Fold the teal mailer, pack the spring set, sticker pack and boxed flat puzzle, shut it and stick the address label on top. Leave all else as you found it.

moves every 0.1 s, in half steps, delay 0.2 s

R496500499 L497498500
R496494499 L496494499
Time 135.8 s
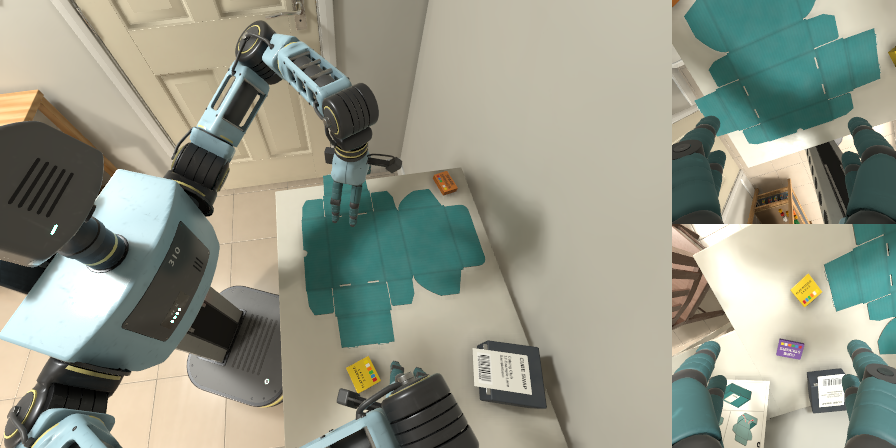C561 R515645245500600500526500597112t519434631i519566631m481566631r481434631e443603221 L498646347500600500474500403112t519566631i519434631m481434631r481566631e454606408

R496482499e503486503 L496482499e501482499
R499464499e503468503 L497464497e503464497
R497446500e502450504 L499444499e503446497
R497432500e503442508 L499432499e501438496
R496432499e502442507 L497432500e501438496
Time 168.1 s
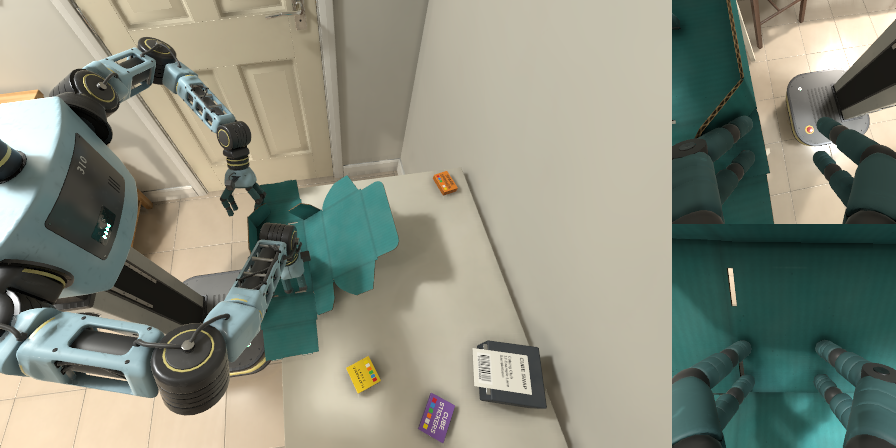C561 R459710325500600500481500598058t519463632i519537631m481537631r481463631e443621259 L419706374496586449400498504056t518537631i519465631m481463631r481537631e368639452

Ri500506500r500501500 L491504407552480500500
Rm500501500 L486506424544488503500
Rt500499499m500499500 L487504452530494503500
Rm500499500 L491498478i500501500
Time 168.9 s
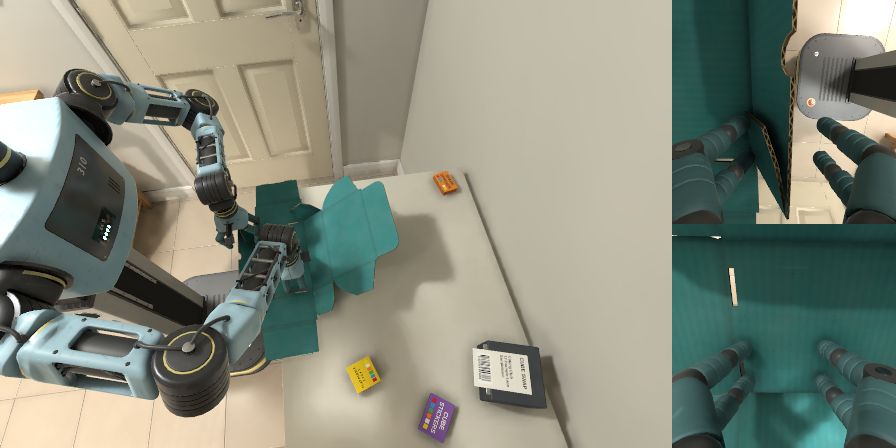C561 R459711325500600500481500598058t519463631i519538631m481538631r481463631e443621259 L420707353501600491402500482060t518537631i519461631m481463631r481537631e392660428

Rm500498500 L487416482515498478500i500502500e566464474
L462450476522498471500e569466461
L460480479519498474500e553478462
Rt500498501 L474494487512500484500e530488476
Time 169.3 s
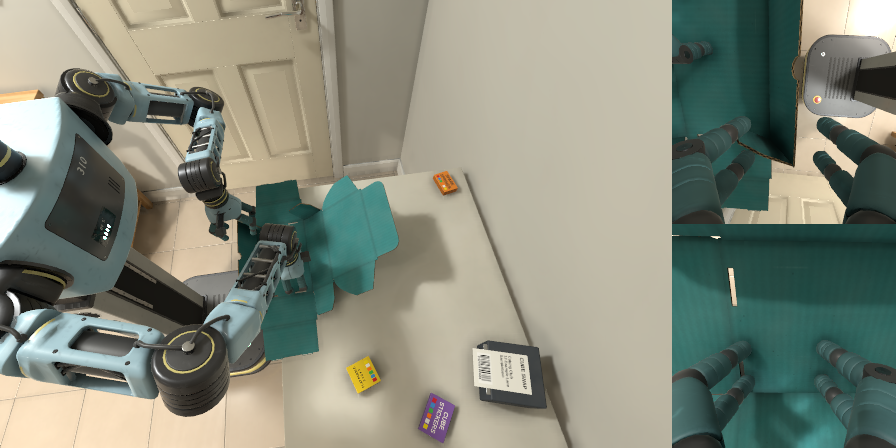C561 R459711325500600500481500598058t519463631i519537631m481538631r481463631e443621259 L421691352509600495402508482059t518537631i519462631m481463631r481537631e399656426

hold
hold
Rm500498501 L500500500
L500500500
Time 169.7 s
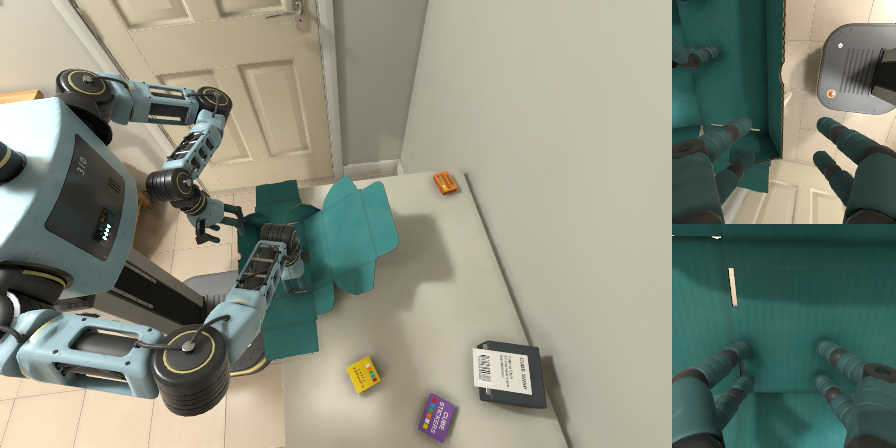C561 R459711325500600500481500598058t519463631i519537631m481538631r481463631e443621259 L416689349520598504404521483058t518537631i519463631m481463631r481537631e405653421

hold
hold
L499500501
Rm500498500
hold
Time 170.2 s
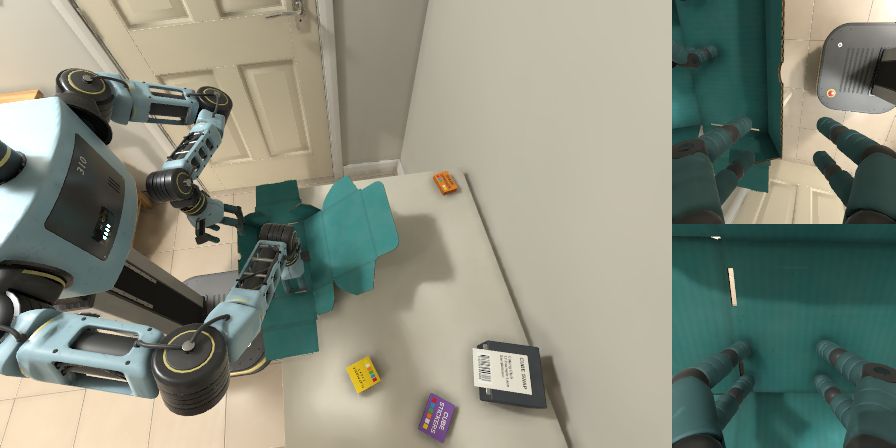C561 R459711325500600500481500598058t519463631i519537631m481537631r481463631e443620259 L416689349520598504404520483058t518537631i519463631m481463631r481537631e406653421

hold
hold
Rt499499500 L506526500504500481500t500495500i500505500m500505500r500495500e509490503
L513552501506500464500e510488501
L516570501508500450500t500495500i500505500m500505500r500495500e507498496
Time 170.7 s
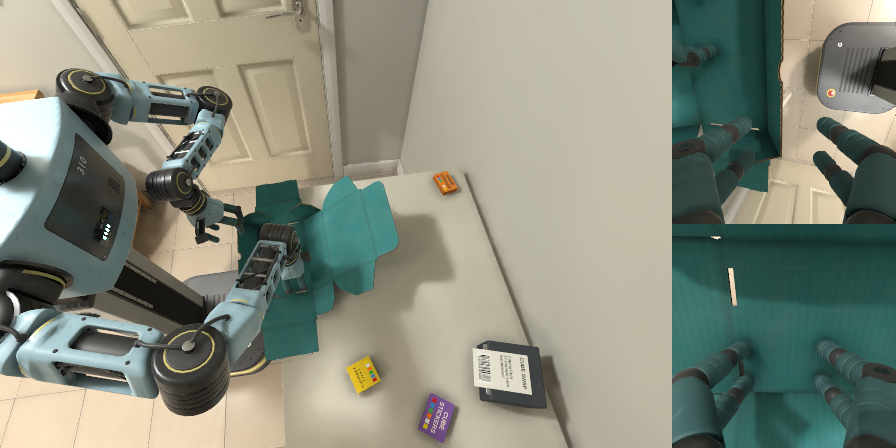C561 R459711325500600500481500598058t519463631i519537631m481537631r481463631e443620259 L416689350520598504404521483058t518537631i519463631m481463631r481537631e405653421

L516568501508500450500t500495500i500505500m500505500r500495500e500510489
Rt500499499m500497500 L511552500506500462500t500495500i500505500m500505500r500495500e498512487
L508532500503500473500t500495500i500505500m500505500r500495500
Lt500495500i500505500m500505500r500495500
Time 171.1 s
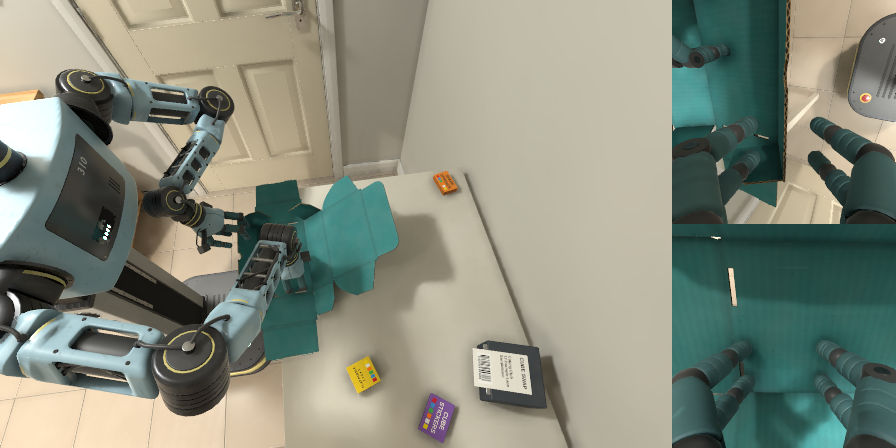C561 R459711325500600500481500598058t518463631i519537631m481537631r481463631e443621259 L419699350544589509412545484045t518530631i519469631m481469631r481531631e406652421

Lt500495500i500505500m500505500r500495500
Rt500501501 Lt500495500i500505500m500505500r500495500
Lt500495500i500505500m500505500r500495500
Lt500495500i500505500m500505500r500495500
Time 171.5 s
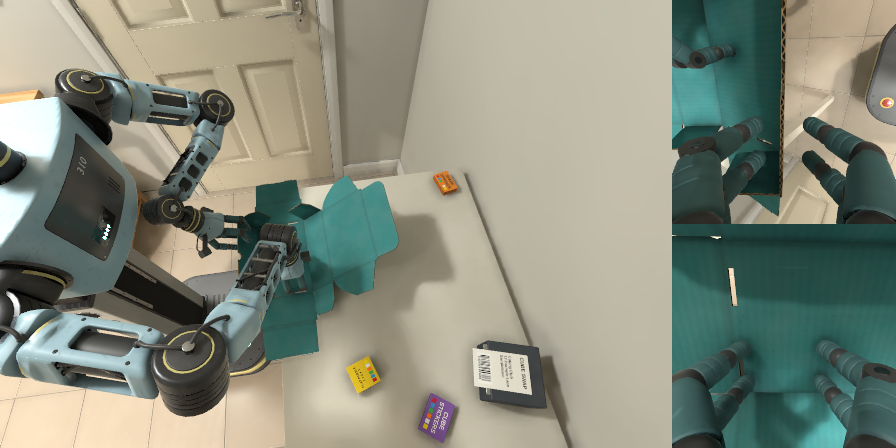C561 R459711325500600500481500598059t518462630i519537631m481537631r481463631e443621259 L420702350552585509416552485033t518524631i519475631m481475631r481525631e406653419

R497514497i500504501 Lt500495500i500505500m500505500r500495500
R496490493 Lt500495500i500505500m500505500r500495500
R493460488500502500500 Lt500495500i500505500m500505500r500495500
R491434480504508501500 Lt500495500i500505500m500505500r500495500
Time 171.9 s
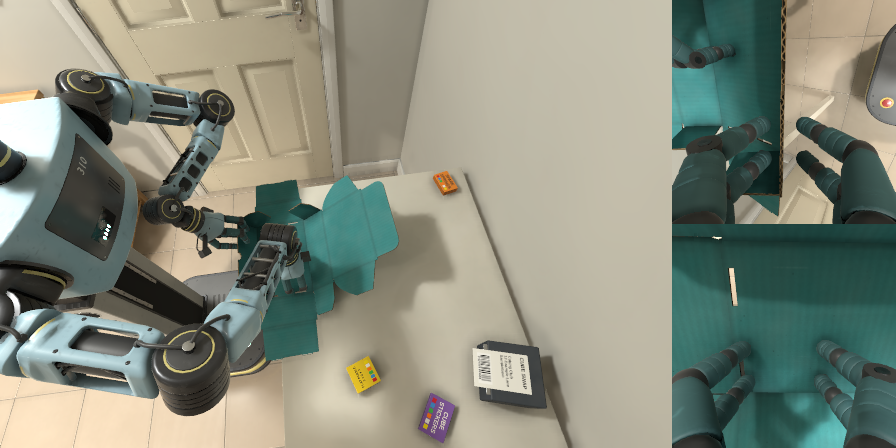C561 R459710325500600500481500598059t518463631i519538631m481537631r481463631e443621259 L420702350551585509416552485021t518518631i519481631m481481631r481519631e406653420

R491416472507518504500i500499500m500501500 Lt500495500i500505500m500505500r500495500
R492424462513530507500i500497499m500502500e482464431 Lt500495500i500505500m500505500r500495500
R493438452517544511500e473474420 Lt500495500i500505500m500505500r500495500
R495454446520552514500i500497499r500500499e466484413 Lt500495500i500505500m500505500r500495500
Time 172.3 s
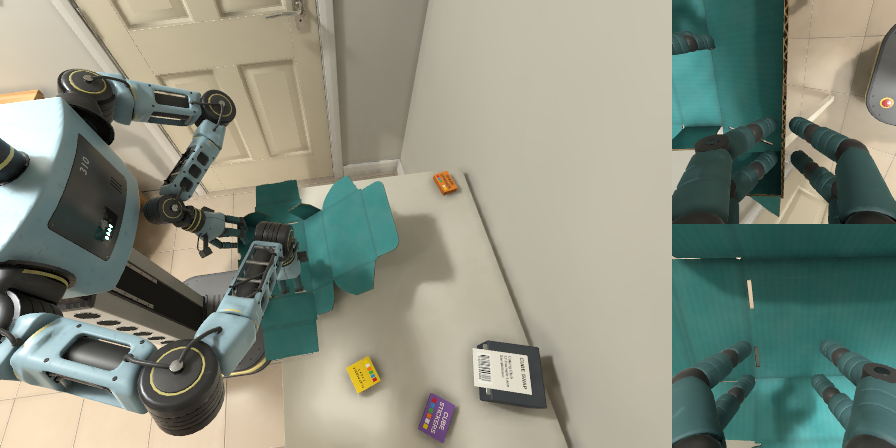C561 R458703323499600502485498599061t518463631i519541632m481535631r481463632e442616254 L420702350551585509416552485010t518512631i519486631m481486631r481514631e406653419

R497464445522556515500e460496411 Lt500495500i500505500m500505500r500495500
R500470445522556515500e456500415 Lt501500500i500505500m500503500r500495500
R501474446522556515500e452504419 L499502501500500503500t500499499i500502499m500502499r500499499
R507480449520556516500e453504431 L504498504498500514500t500490495i500514493m500514493r500488494
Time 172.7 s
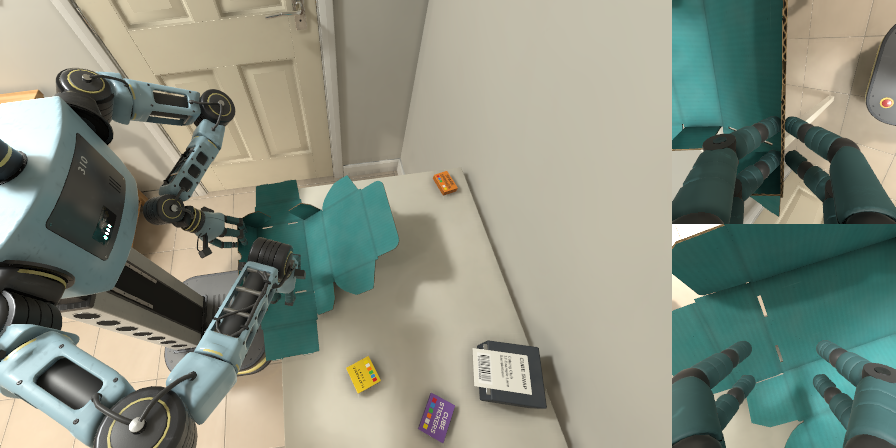C561 R458693314494599515516486598058t518463631i519537631m481537631r481463631e436613240 L420702350551585509416552485000t518507632i519491632m481491632r481508631e406653420

R515486449519556518500 L511496505495500528500t500482490i500525485m500525485r500476485
R524494451518558519500 L520492505494500541500t500477486i500532478m500532478r500469478
R534502452516558524500 L526492508492500550500i500531479r500470480
R544510456515558525500 L529490508490502554500m500530479r500471480
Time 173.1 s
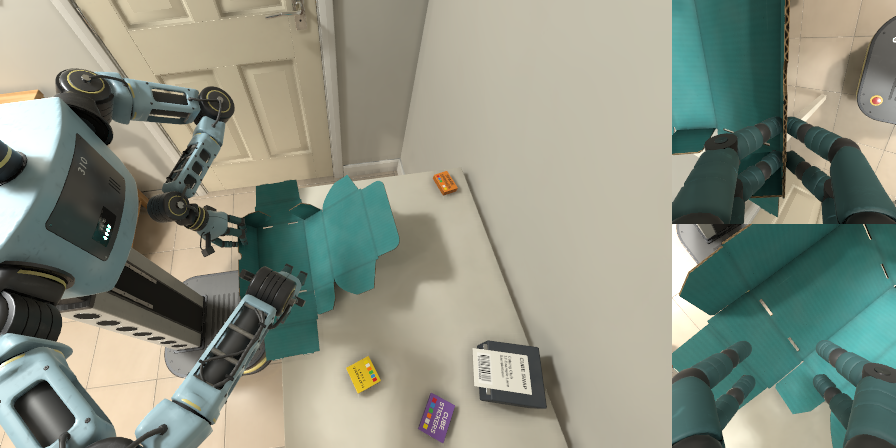C561 R459690305492596528547478585057t518463631i519537631m481537631r481463631e428613228 L421701350543590508412544484000t519506630i519493631m481493630r481506630e406652421

R554516457515558528500 L530492512490502554500m500530480
R559520457514558526500 L532494513490504551500t500479488
R562524457515558528500 L532498513492504547500
R561524456514558526500 L527498512493504540500
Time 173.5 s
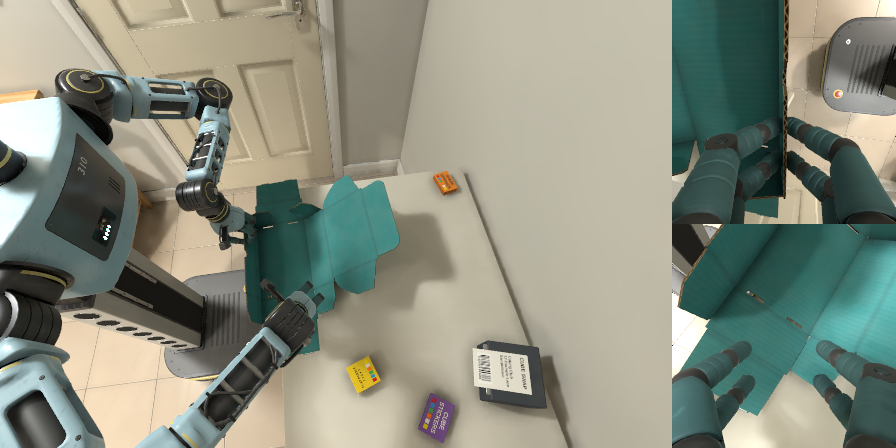C561 R467691298490591540575481563057t518463631i519537631m481537631r481463631e424616223 L425700351515599504403516484000t519506630i519493630m481493630r481506630e406649425

R559526457514558529500 L522500509494504530500
R559524457514556529500e510518512 L514500508496504519500
R555524459514552526500
R540516469509538517500
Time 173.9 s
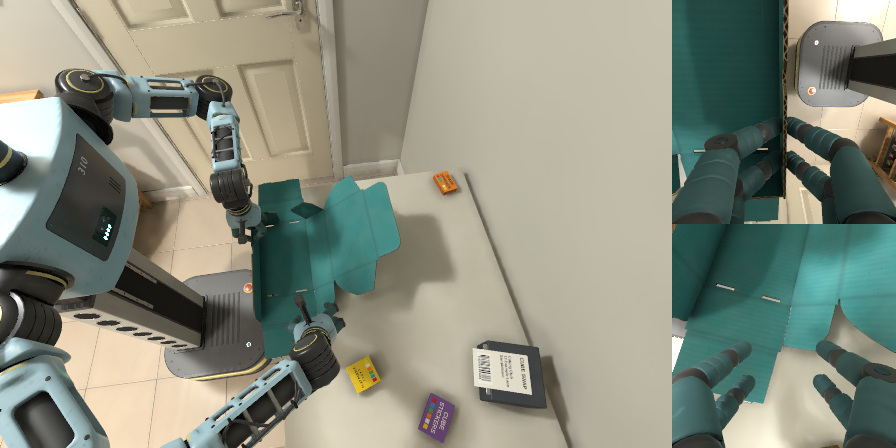C561 R477695291490586550594491534057t518463631i519537631m481537631r481463631e423620223 L429699353493600499401493486000t519506630i519493630m481493630r481506630e407647425

hold
R507500496501508501500
hold
hold
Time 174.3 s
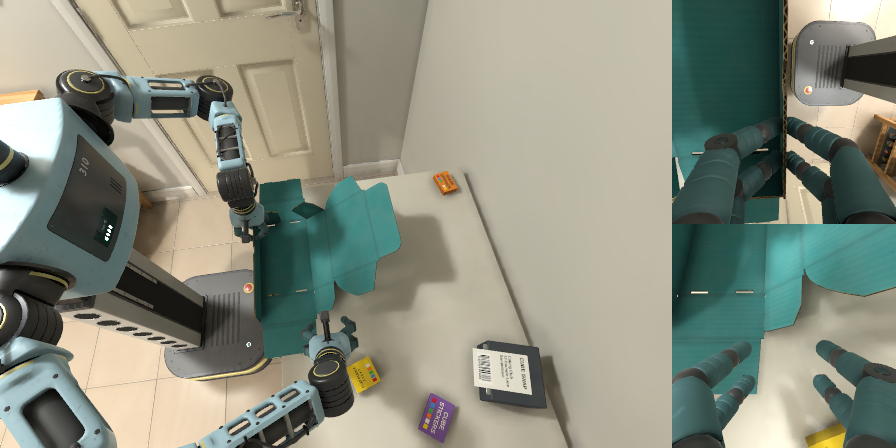C561 R484698286492582557599500514057t518463631i519537631m481537631r481463631e425622224 L430699353491600499401491487000t519506630i519493630m481493630r481506630e407647425

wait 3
R497500503
hold
hold
R497538530497498500500
R495568555
R484570581496498499500
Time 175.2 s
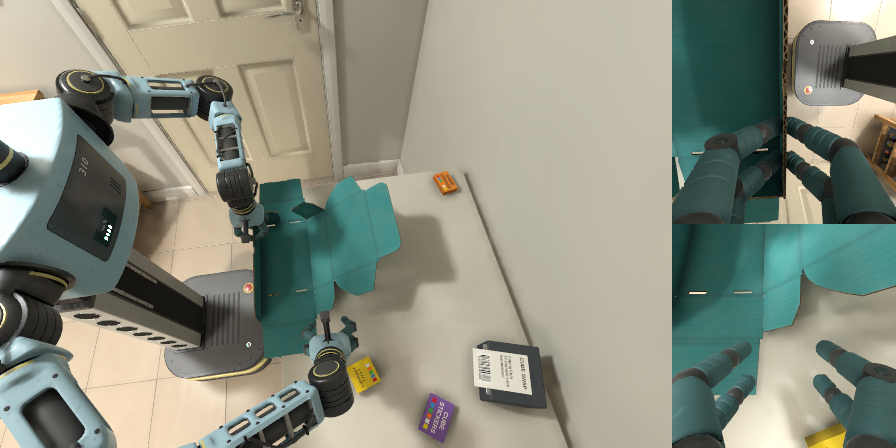C561 R484698287492582557599500513057t518463631i519537631m481537631r481463631e425622224 L430699353491600499401491487000t519506630i519493630m481493630r481506630e407647425

R472540586499498499500
R443512561503500500500e497498497
R416496531e479482470
R400484519499500499500e470474459
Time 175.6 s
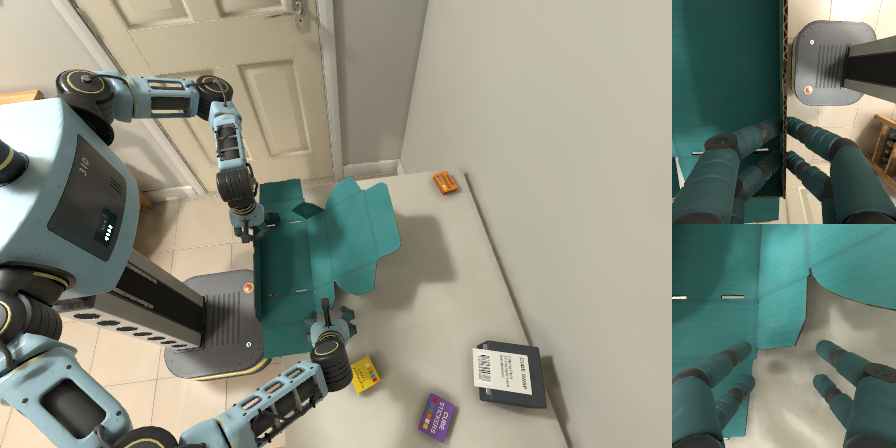C561 R483707295492583555599500515057t518463631i519537631m481537631r481463631e429627230 L430699353491600499401491487000t519506630i519493630m481493630r481506630e407647425

R401478533487500499500e484466474
R419478563467498497500e523452519
R442486588450498495500e565444574
R469500600442498492500e589446622
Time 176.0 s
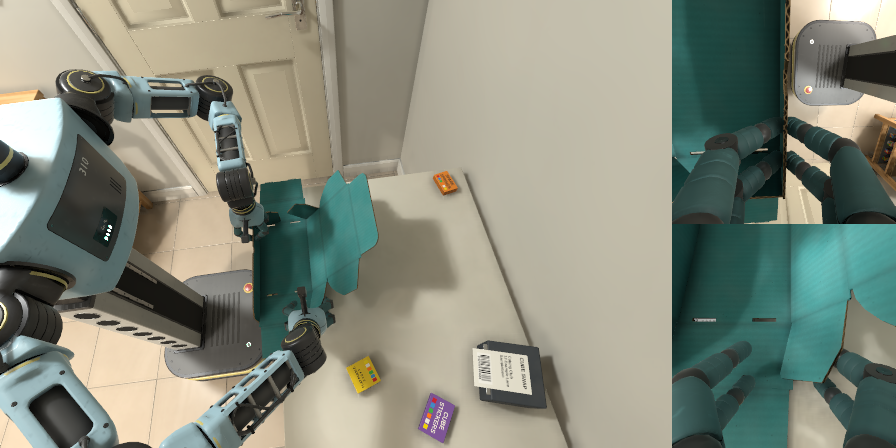C561 R468706302492583554599500514059t518463631i519538631m481537631r481463631e425623225 L430700353491600499401491487000t519506630i519493630m481493630r481506630e407647425

R490514601440498491500i500496501
R506522590447500492500 Li500531478m500528481
R511524579456500492500
R507518551472500495500
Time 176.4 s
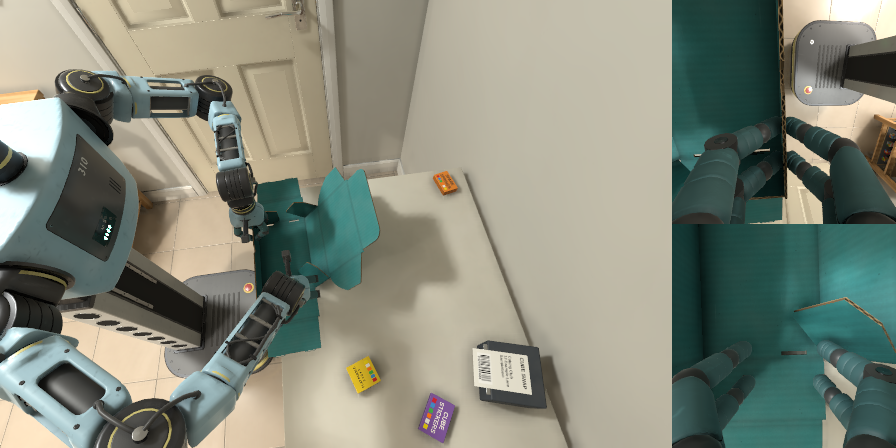C561 R461706316495596529599501515058t518463631i519537631m481537631r481463631e436615240 L430699353491600499401491486000t519505630i519493630m481494630r481507630e407647425

R503508520489500498500i500501500
R498492470513500501500i500504500
R495480427536500506500i500506500
R493472384557500509500i500506500
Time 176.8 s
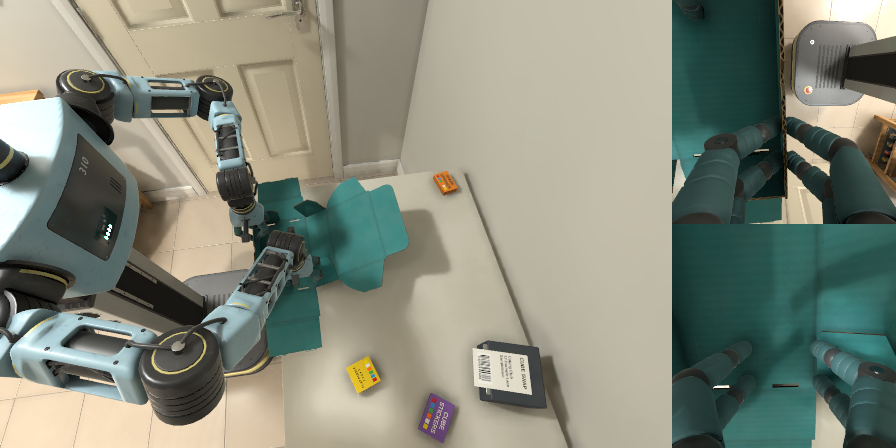C561 R463709325498600510599500514052t518463631i519532631m481536631r481463631e443614258 L430699354491600499401491486000t519505630i519493630m481494630r481507630e407647425

R491474357570498511500e385526301
R474486349564492511500 Le503494500
R451500353551486507500i500499500
R422508367534478505500i500499500
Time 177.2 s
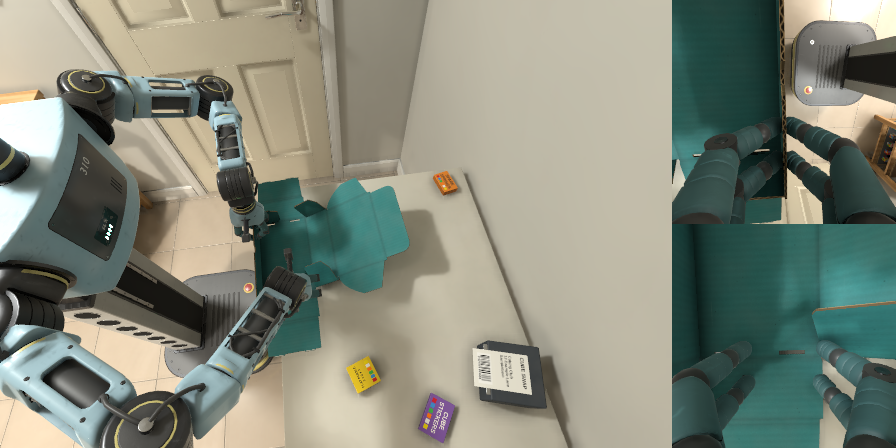C561 R462706314495596529599501515058t518463631i519537631m481537631r481463631e433616234 L430699354491600499401491486000t519505630i519493630m481494630r481507630e407647425

R399514383523472505500
R382512406513466504500
R376510430507460504500
R377506461503460503500
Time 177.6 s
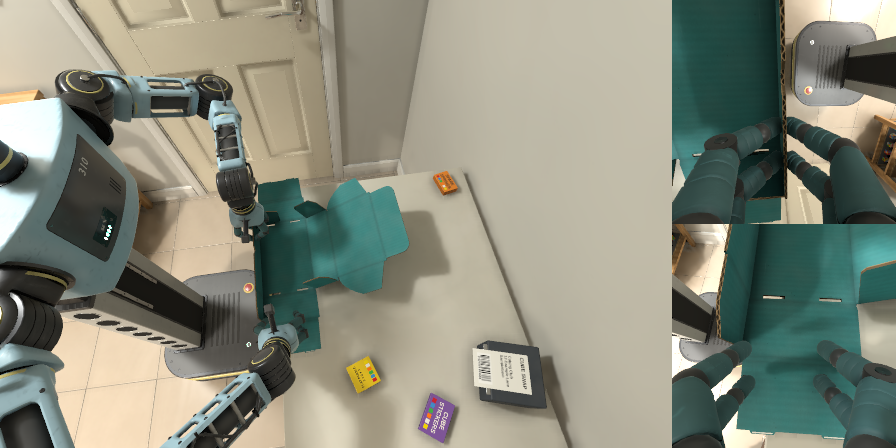C561 R452706289486583554597500525058t518463631i519538631m481537631r481463631e412620214 L430699353491600499401491486000t519505630i519493630m481494630r481507630e407646425

R387502492501462501500
R413500534501472501500
R448498564
R497498571499498501500
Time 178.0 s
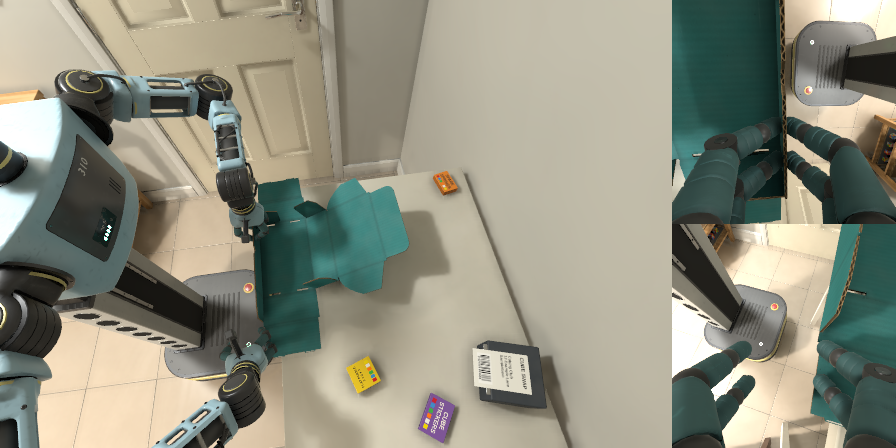C561 R432707280474581553589500545058t518463631i519538631m481537631r481463631e400620208 L430699353491600499401491486000t519505630i519493630m481494630r481507630e408646425

R537498562499508501500e562508531 Lt499479488r501470479
R565498556497520500500e562504533
R573498560497530497500e561500535
R551500578489538495500
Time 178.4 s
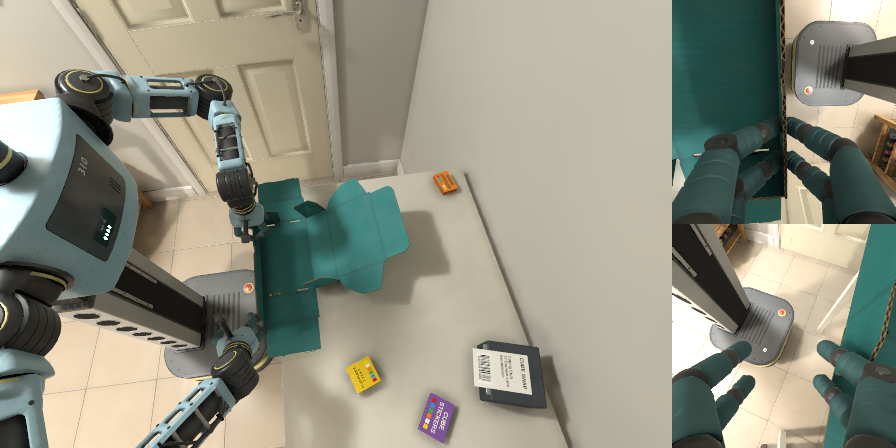C561 R428707290471581551587500549058t518463631i519537631m481537631r481463631e406621210 L430699353491600499401491486000t519505630i519493630m481494630r481507630e408646425

R521498591483542492500 L497502503
R486498599477540492500
R464496597479534494500 Lt500480488i501532477m501528482r501469479
R446496589481526494500i500503500
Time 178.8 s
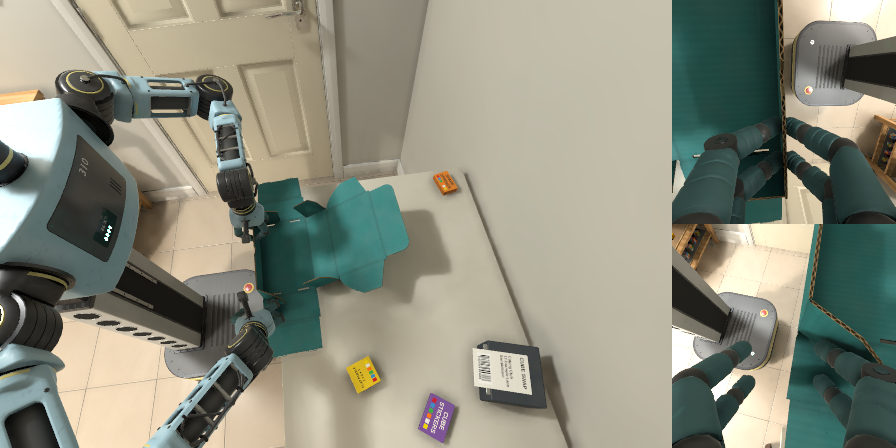C561 R438707301482584551595501533056t518463631i519535631m481537631r481463631e416621216 L430700353491600499401491486000t518505630i519493630m481494630r481507630e408646425

R443496575484518493500
R456496547490510496500
R479498513
R517498467509502503500
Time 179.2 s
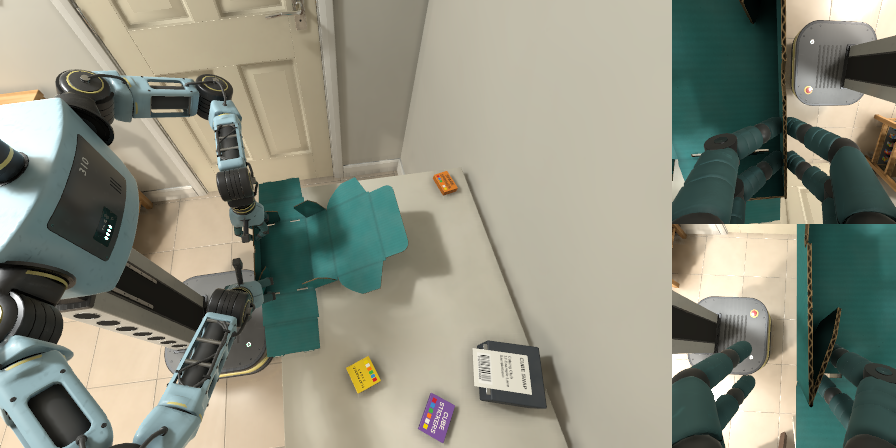C561 R431707315492590543599500517059t518463631i519539631m481537631r481463631e426621225 L430700354491600499401491486000t518506630i519493630m481494630r481506630e408646425

R547498429523500505500i500497501
R567498390531500507500i500496501
R574498375533500512500
R599490401525496532500i500499500
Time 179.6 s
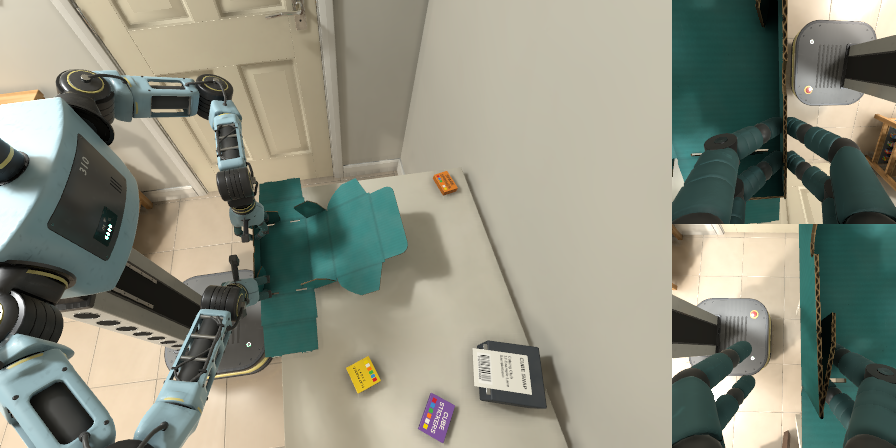C561 R430707316493590543599500515061t518463631i519540631m481537631r481463631e424621223 L430700354491600499401491487000t518506630i519493630m481494630r481506630e408646425

R623478445522490553500
R640466491518484566500e611526601
R641458517516484570500e625542639
R611462525513488556500e598546633
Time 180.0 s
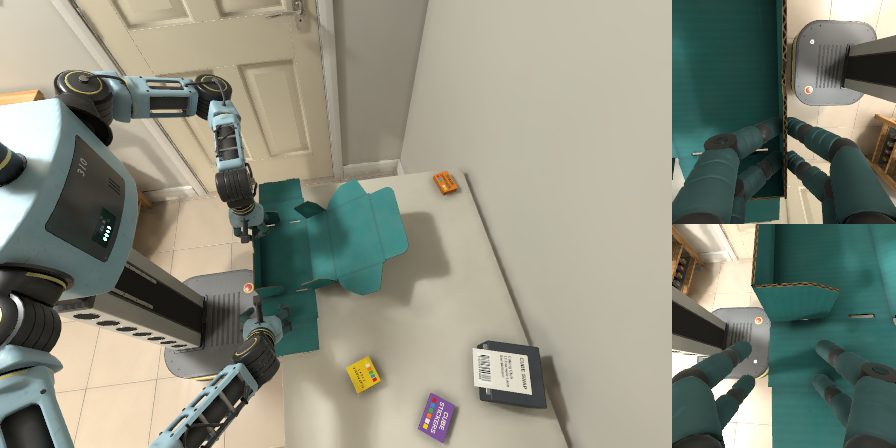C561 R446706296479580556598513517058t518463631i519537632m481537631r481463631e416621216 L430699353491600499401491487000t518506630i519493630m481494630r481506630e408646425

R564472519508492535500
hold
hold
hold
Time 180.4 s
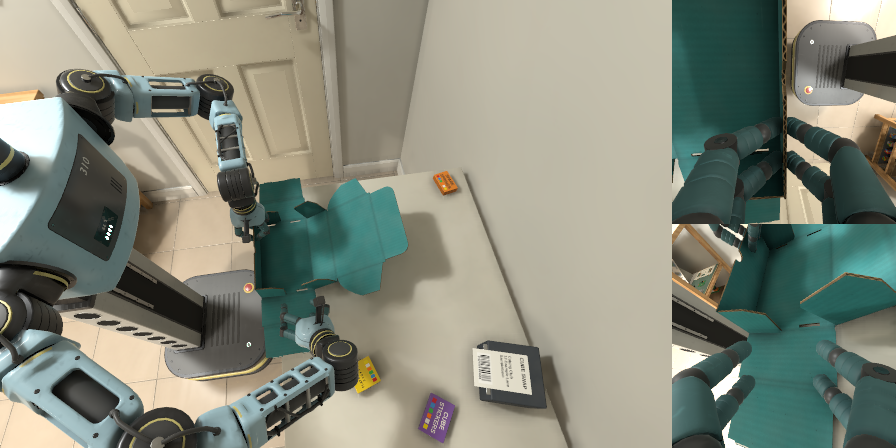C561 R466700298450563560586543526058t518463631i519537632m481537631r481463631e432628236 L430700353491600499401491487000t518506630i519493630m481494630r481506630e408646425

hold
hold
Rt500491500i500510500m500508500r500492501
Rt500485500i500509500r500492500
Rt500482499i500513499m500506500r500494500
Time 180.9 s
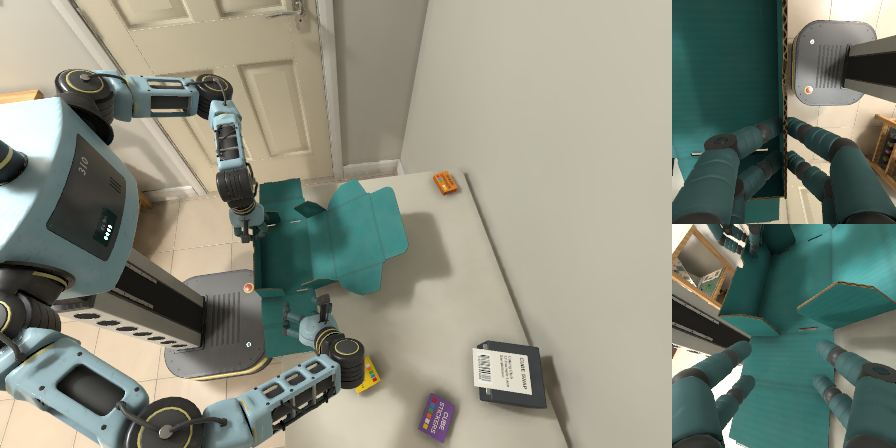C561 R466700299449562560585545527058t518463631i519537632m481537631r481463631e433629238 L430700353491600499401491487000t518506630i519493630m481494630r481506630e408646425

Rt500479496i500514498
Rt500477493i500514497
Rt500481493i500511498
Rt500486495i500508499
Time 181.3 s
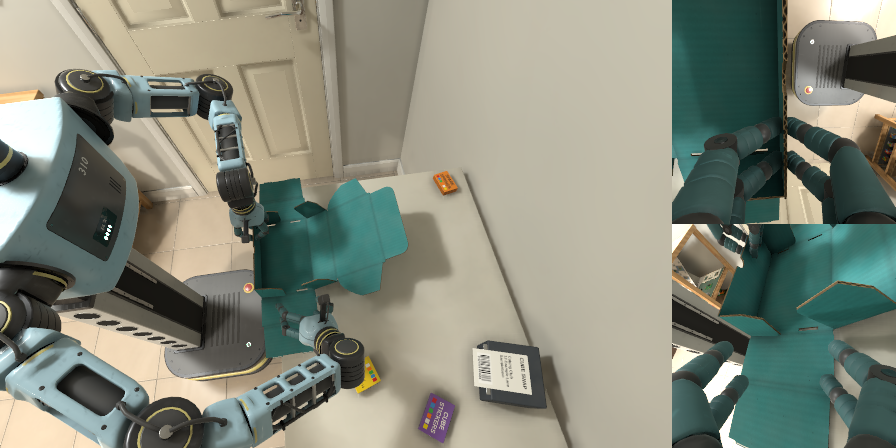C561 R466700299449562559585545527091t518443630i519550631m481544631r481456631e433629238 L430700353491600499401491487000t518506630i519493630m481494630r481506630e408646425

Rt500490496i500506499
Rt500491496i500506499
Rt500491495i500505499
Rt500492495i500505499
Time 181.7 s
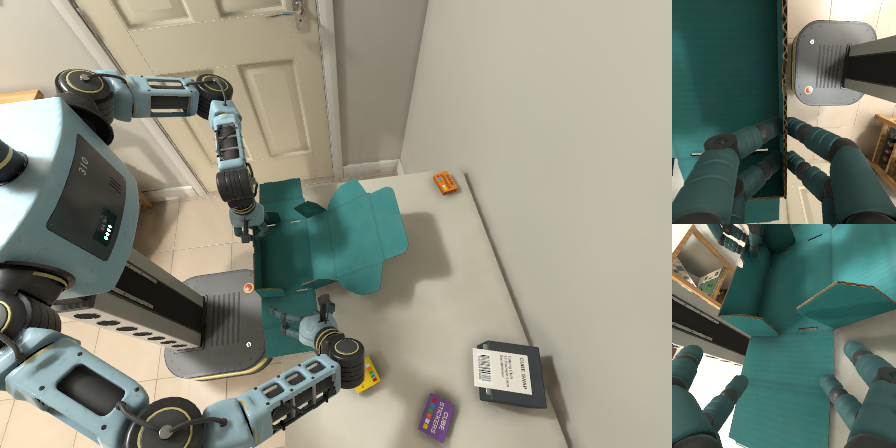C561 R466700299449562559585545527112t518421623i519562629m481544631r481456631e433629238 L430700353491600499401491487000t518506630i519493630m481494630r481506630e408646425

Rt500493495i500505499
Ri500505499
Ri500505499
R500500506500500503500i500505499
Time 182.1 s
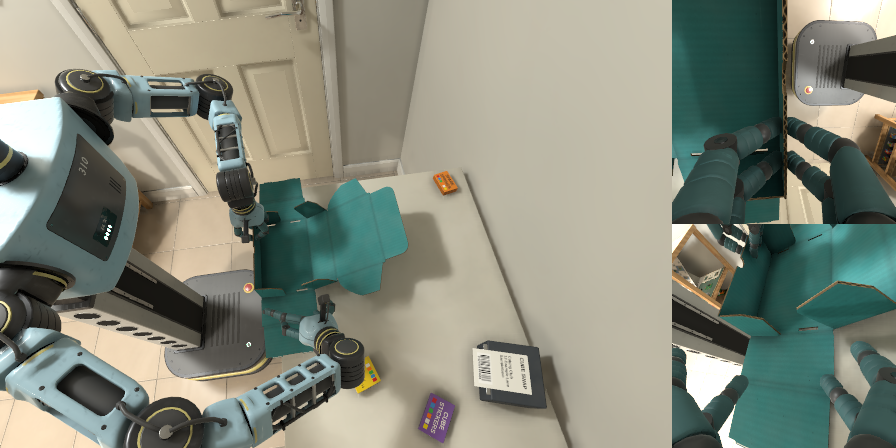C561 R466700299449562559585545527112t518411617i519568628m481544631r481456631e433629238 L430700353491600499401491487000t518506630i519493630m481494630r481506630e408646425

R505504515499500507500i500505498
R511506524498500511500i500505498
R512508531498498514500i500505498e517532557
R512508534498498514500i500505498e516536562
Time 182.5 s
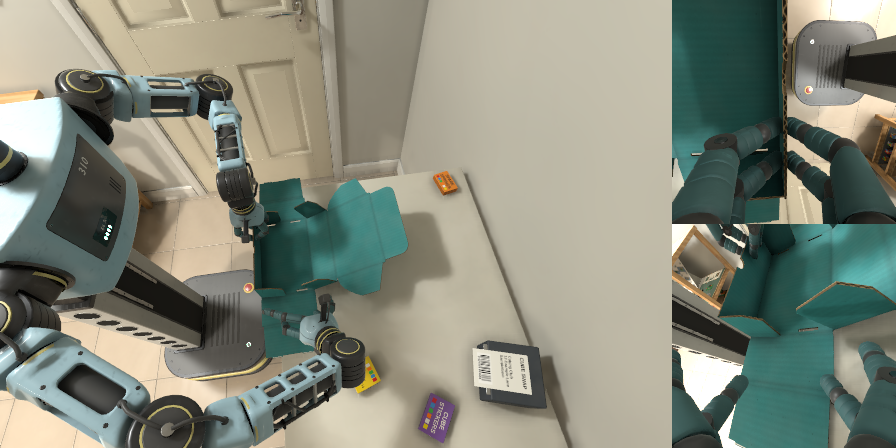C561 R466700299448561559585546527112t518409615i519574626m481544631r481456631e434629239 L430700353491600499401491487000t518506630i519493630m481494630r481506630e408646425

R510508536498498514500i500505498e512540563
R504506542498500511500i500504498e510532556
R497502550i500503498
R487502546500500494500
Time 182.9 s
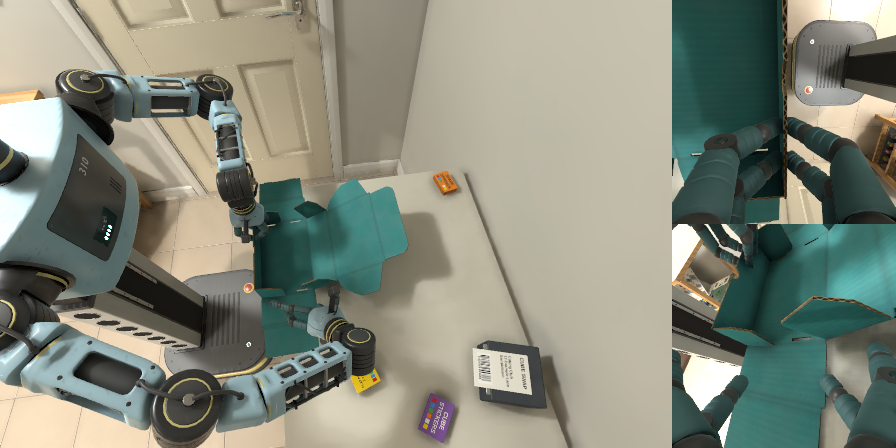C561 R469701304442557558580553528112t518409615i519580624m481544631r481456631e437634248 L430700353491600499401491487000t518506630i519493630m481494630r481506630e408646425

R476504532504500479500
R466506512506500464500
R459506500508500456500i500499501
R456508494508500453500i500496502
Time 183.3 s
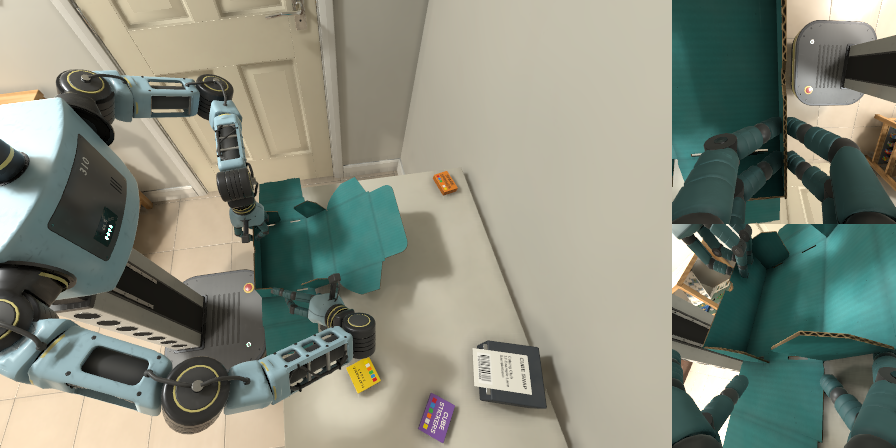C561 R468702311442558558580553527112t518409615i519584622m481544631r481456631e437636250 L430700353491600499401491487000t518506630i519493630m481494630r481506630e408646425

R456508494507500452500i500494504
R456510494508500453500i500492505e457476426
R456510494508498453500i500490507m500496500e456482436
R458510499507502457500i500490507m500495500e459482445
